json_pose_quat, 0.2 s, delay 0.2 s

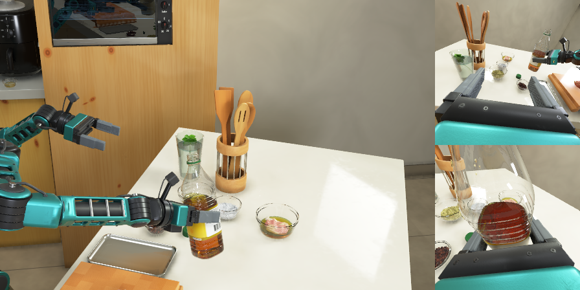R 326 -667 1045, 88 -30 -38, -20 -94 29, 77. L 394 -261 1113, 34 -93 -17, -94 -34 0, 94. Camera -664 -1375 1877, 73 50 -46, 58 -82 3
{"right": {"position": [0.326, -0.667, 1.045], "rotation": [0.177, 0.830, -0.006, 0.529], "gripper": 0.077}, "left": {"position": [0.394, -0.261, 1.113], "rotation": [0.369, 0.628, -0.439, 0.526], "gripper": 0.094}}

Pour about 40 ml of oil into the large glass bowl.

{"right": {"position": [0.303, -0.626, 1.050], "rotation": [0.068, 0.827, 0.079, 0.553], "gripper": 0.067}}
